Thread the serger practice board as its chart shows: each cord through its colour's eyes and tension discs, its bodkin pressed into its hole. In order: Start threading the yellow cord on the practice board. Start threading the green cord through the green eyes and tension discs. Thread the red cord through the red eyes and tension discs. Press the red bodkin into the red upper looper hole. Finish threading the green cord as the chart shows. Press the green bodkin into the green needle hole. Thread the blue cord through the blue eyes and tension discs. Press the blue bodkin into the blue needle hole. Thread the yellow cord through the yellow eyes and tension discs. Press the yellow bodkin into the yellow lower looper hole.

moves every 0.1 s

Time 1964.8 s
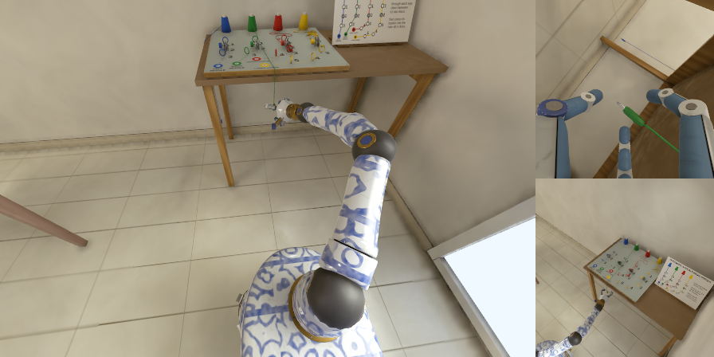C551 R508633456456544578478410538070t500457645i537522646m463521645e564583334 E494551

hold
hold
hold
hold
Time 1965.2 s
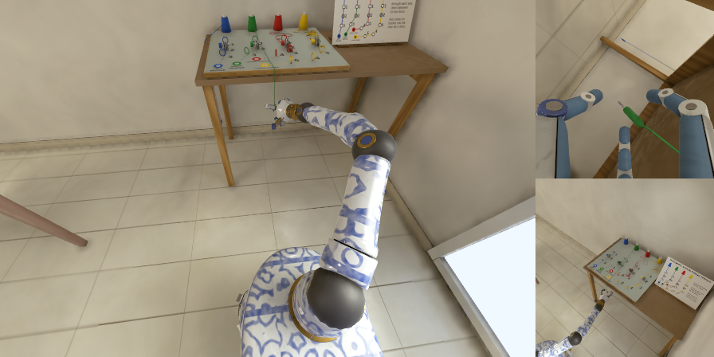C551 R508633456456544578478410538070t500457645i537522646m463521645e564583334 E494551

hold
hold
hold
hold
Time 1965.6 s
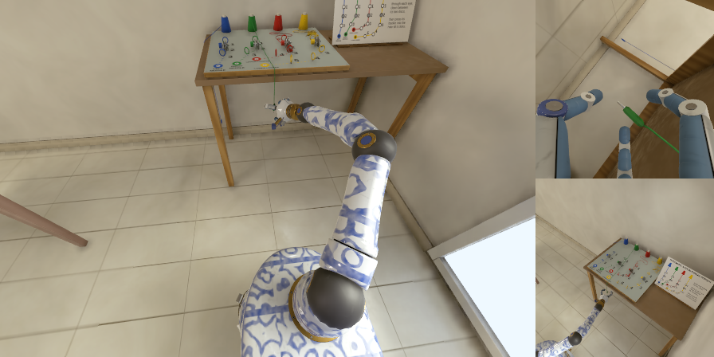C551 R508633456456544578478410538070t500457645i537522646m463521645e564583334 E494551

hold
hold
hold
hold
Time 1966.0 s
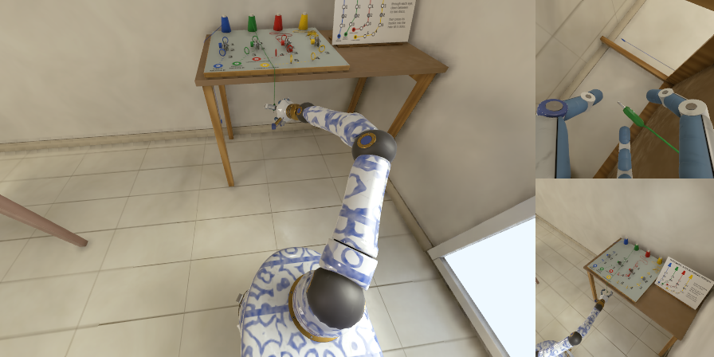C551 R508633456456544578478410538070t500457645i537522646m463521645e564583334 E494551

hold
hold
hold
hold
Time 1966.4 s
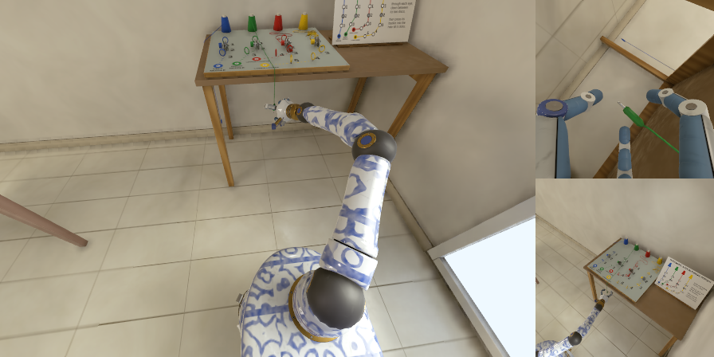C551 R508633456456544578478410538070t500457645i537522646m463521645e564583334 E494551

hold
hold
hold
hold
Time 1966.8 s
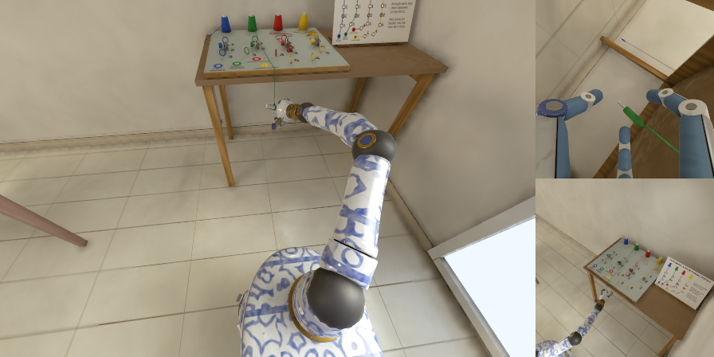C551 R508633456456544578478410538070t500457645i537522646m463521645e564583334 E494551

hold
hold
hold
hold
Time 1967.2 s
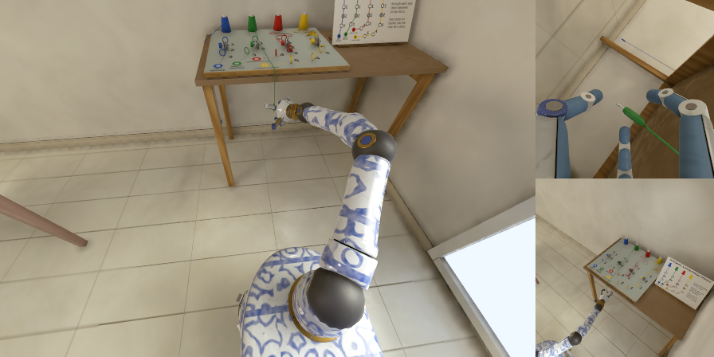C551 R508633456456544578478410538070t500457645i537522646m463521645e564583334 E494551

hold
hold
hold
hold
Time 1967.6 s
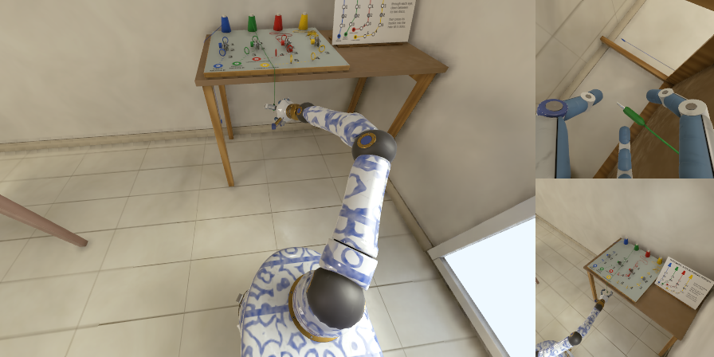C551 R508633456456544578478410538070t500457645i537522646m463521645e564583334 E494551

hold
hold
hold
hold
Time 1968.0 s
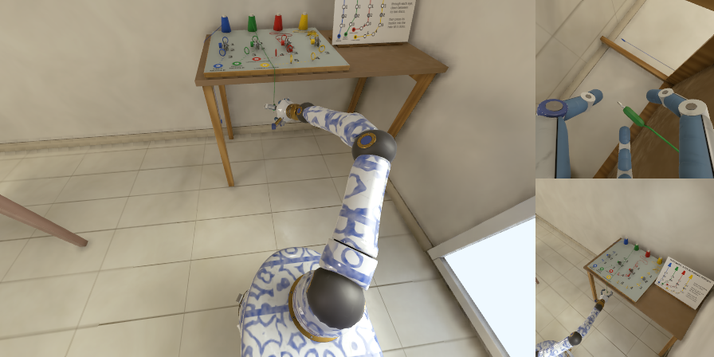C551 R508633456456544578478410538070t500457645i537522646m463521645e564583334 E494551

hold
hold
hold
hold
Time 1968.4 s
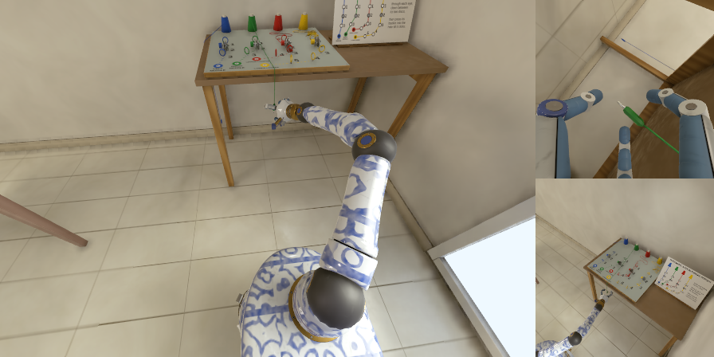C551 R508633456456544578478410538070t500457645i537522646m463521645e564583334 E494551

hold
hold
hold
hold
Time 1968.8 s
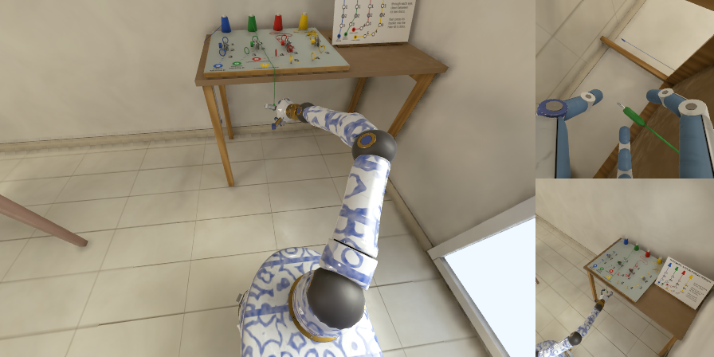C551 R508633456456544578478410538070t500457645i537522646m463521645e564583334 E494551

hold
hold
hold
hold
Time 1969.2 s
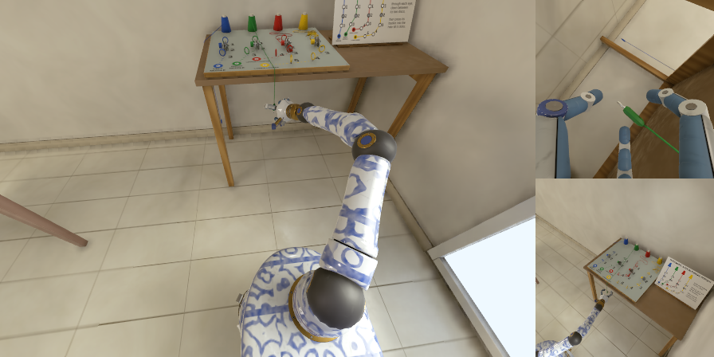C551 R508633456456544578478410538070t500457645i537522646m463521645e564583334 E494551

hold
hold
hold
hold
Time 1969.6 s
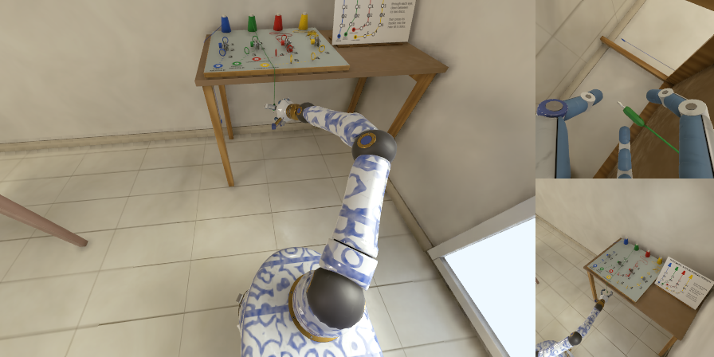C551 R508633456456544578478410538070t500457645i537522646m463521645e564583334 E494551

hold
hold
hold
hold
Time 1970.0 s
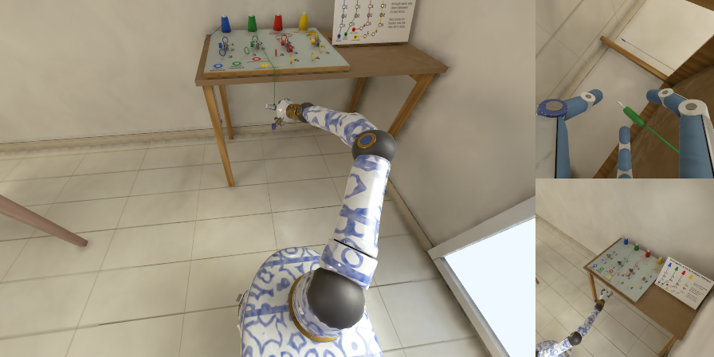C551 R508633456456544578478410538070t500457645i537522646m463521645e564583334 E494551

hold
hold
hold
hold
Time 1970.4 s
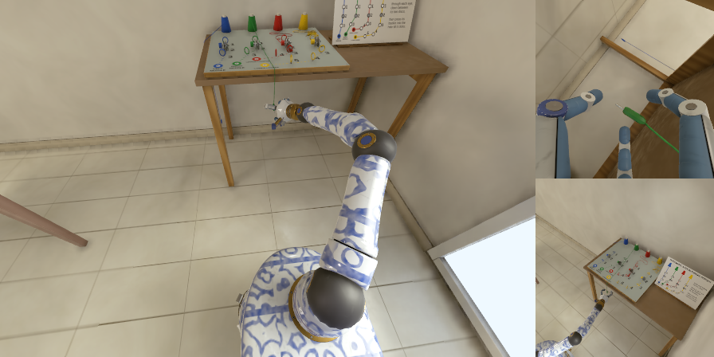C551 R508633456456544578478410538070t500457645i537522646m463521645e564583334 E494551

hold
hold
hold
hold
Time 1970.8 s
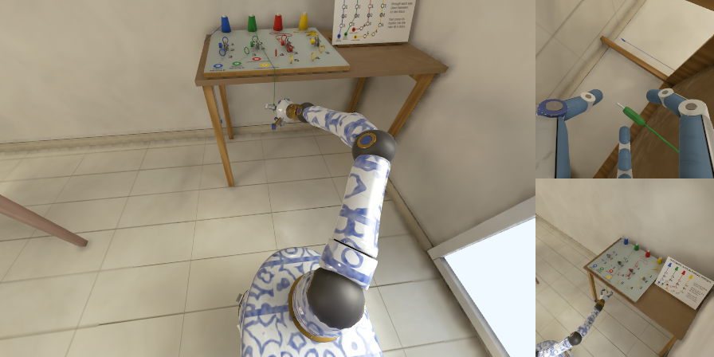C551 R508633456456544578478410538070t500457645i537522646m463521645e564583334 E494551

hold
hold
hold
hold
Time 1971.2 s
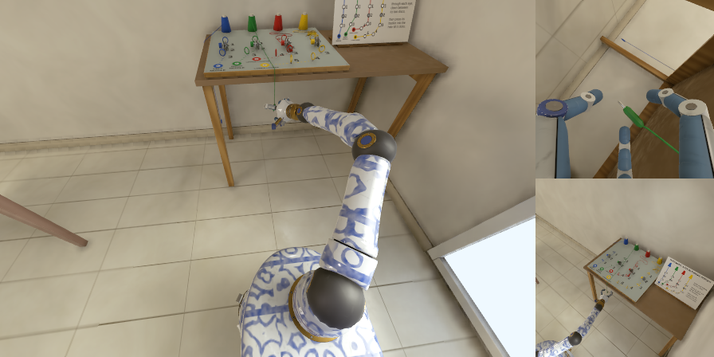C551 R508633456456544578478410538070t500457645i537522646m463521645e564583334 E494551

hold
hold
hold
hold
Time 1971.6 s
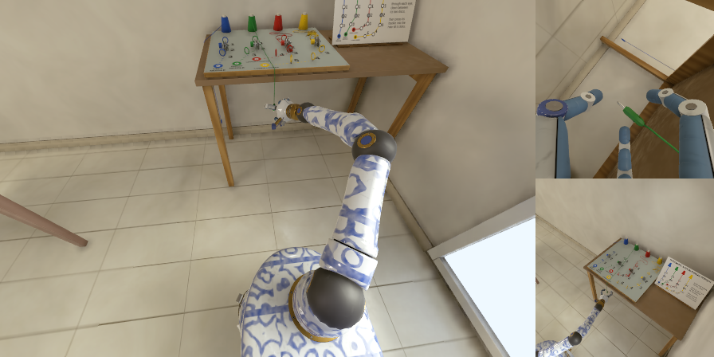C551 R508633456456544578478410538070t500457645i537522646m463521645e564583334 E494551

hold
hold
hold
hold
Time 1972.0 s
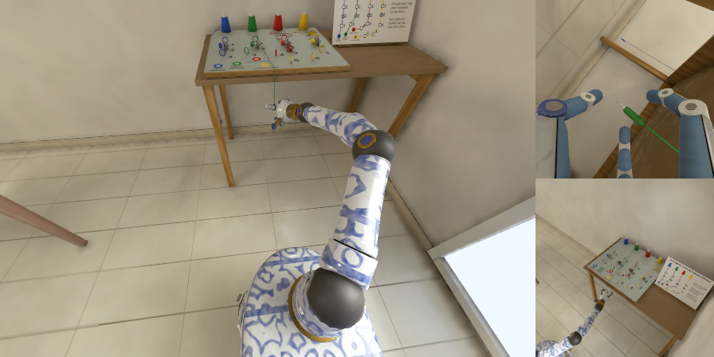C551 R508633456456544578478410538070t500457645i537522646m463521645e564583334 E494551

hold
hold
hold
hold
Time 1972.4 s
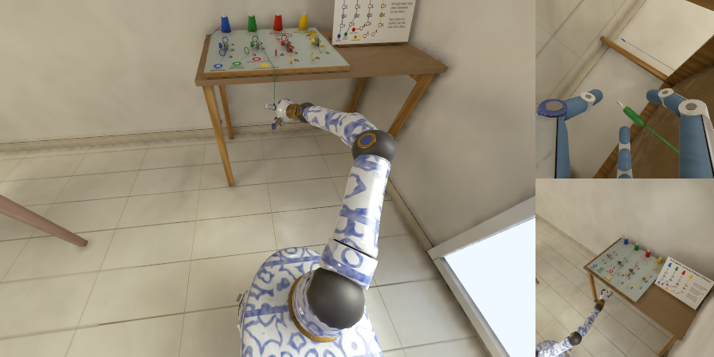C551 R508633456456544578478410538070t500457645i537522646m463521645e564583334 E494551

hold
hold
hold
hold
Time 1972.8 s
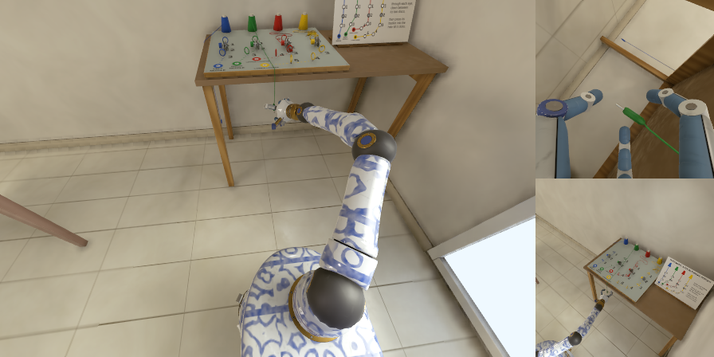C551 R508633456456544578478410538070t500457645i537522646m463521645e564583334 E494551

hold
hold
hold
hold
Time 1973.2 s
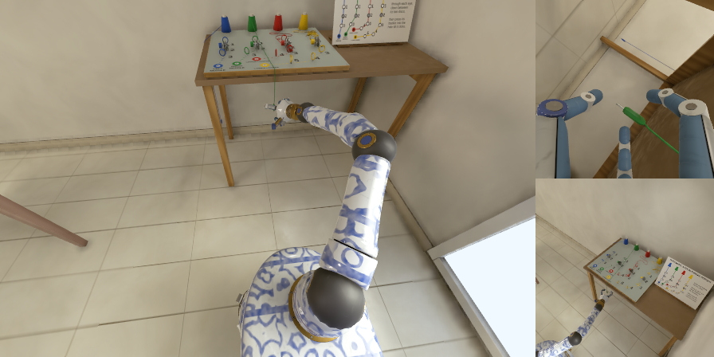C551 R508633456456544578478410538070t500457645i537522646m463521645e564583334 E494551

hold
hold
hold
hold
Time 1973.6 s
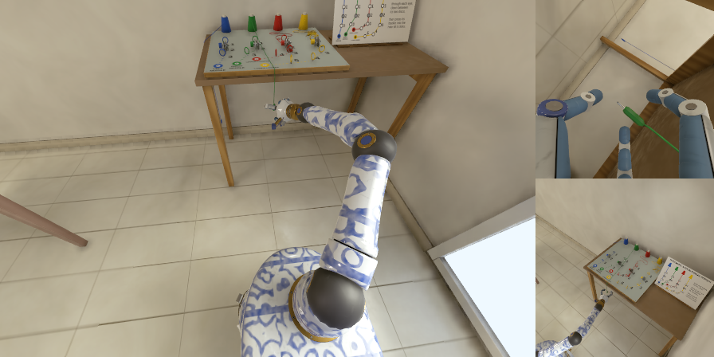C551 R508633456456544578478410538070t500457645i537522646m463521645e564583334 E494551

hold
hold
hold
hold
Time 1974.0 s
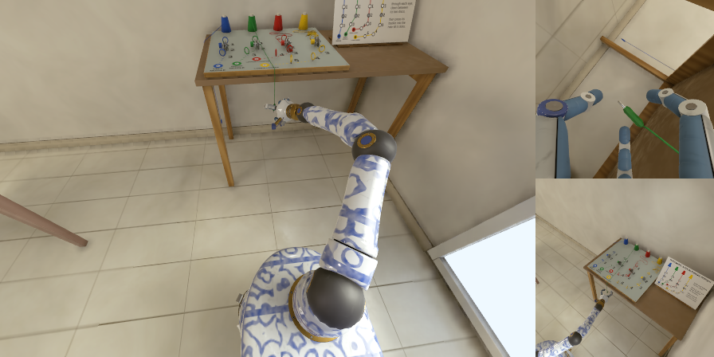C551 R508633456456544578478410538070t500457645i537522646m463521645e564583334 E494551

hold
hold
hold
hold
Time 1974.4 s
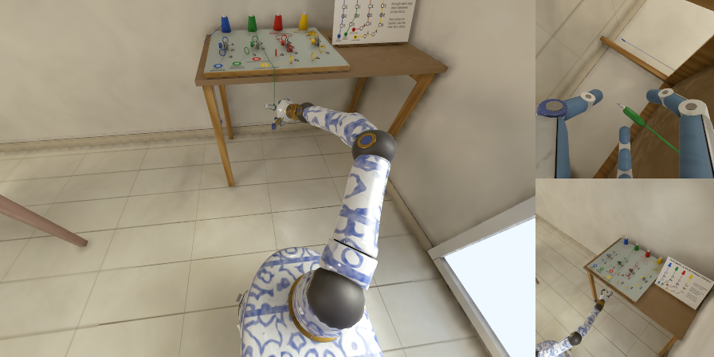C551 R508633456456544578478410538070t500457645i537522646m463521645e564583334 E494551

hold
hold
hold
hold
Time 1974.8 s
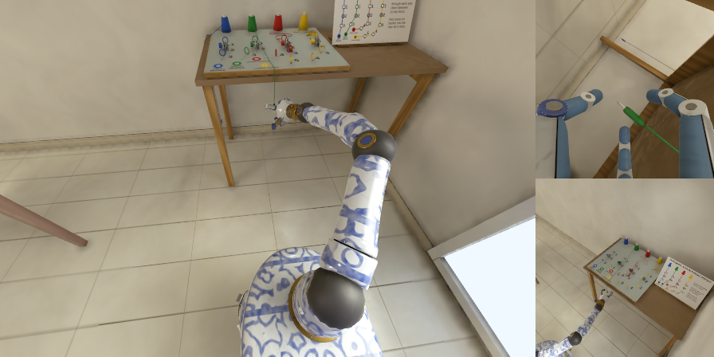C551 R508633456456544578478410538070t500457645i537522646m463521645e564583334 E494551

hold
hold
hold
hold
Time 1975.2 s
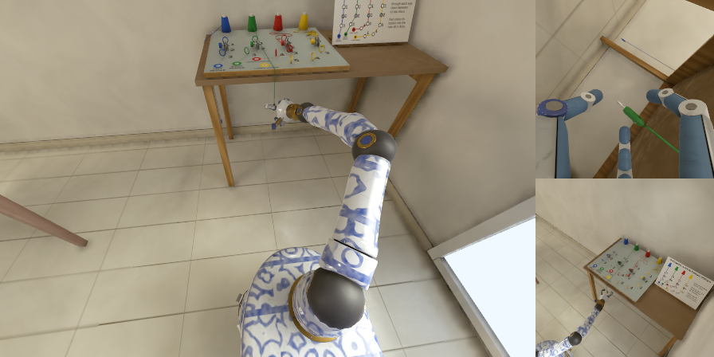C551 R508633456456544578478410538070t500457645i537522646m463521645e564583334 E494551

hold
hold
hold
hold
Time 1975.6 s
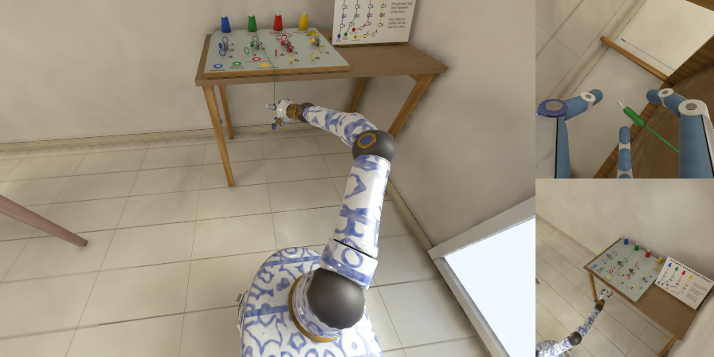C551 R508633456456544578478410538070t500457645i537522646m463521645e564583334 E494551

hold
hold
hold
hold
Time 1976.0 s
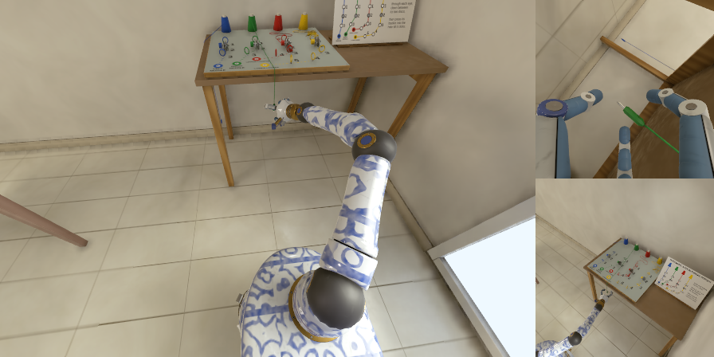C551 R508633456456544578478410538070t500457645i537522646m463521645e564583334 E494551

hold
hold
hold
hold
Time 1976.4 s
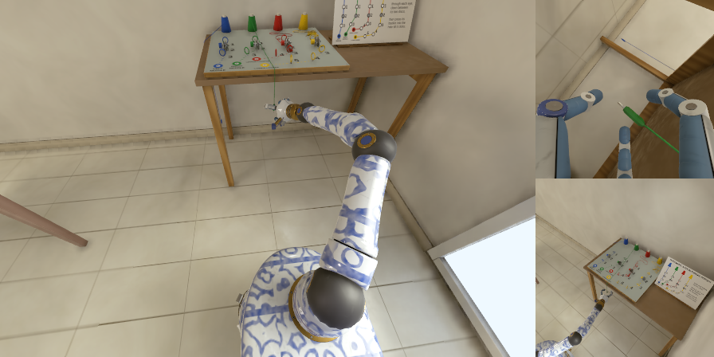C551 R508633456456544578478410538070t500457645i537522646m463521645e564583334 E494551

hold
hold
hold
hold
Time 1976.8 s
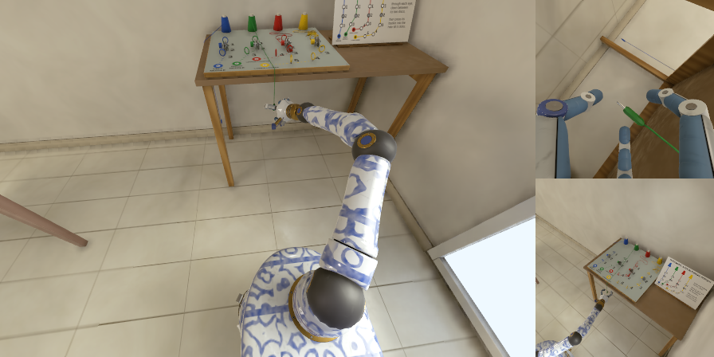C551 R508633456456544578478410538070t500457645i537522646m463521645e564583334 E494551

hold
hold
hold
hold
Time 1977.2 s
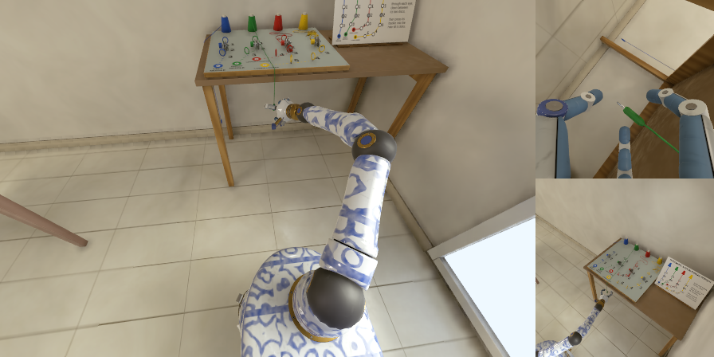C551 R508633456456544578478410538070t500457645i537522646m463521645e564583334 E494551

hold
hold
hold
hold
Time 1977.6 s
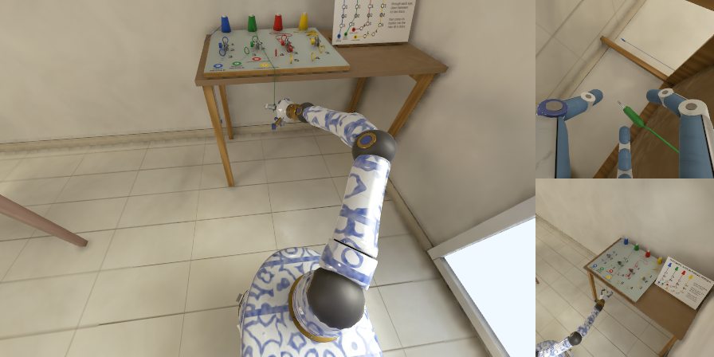C551 R508633456456544578478410538070t500457645i537522646m463521645e564583334 E494551

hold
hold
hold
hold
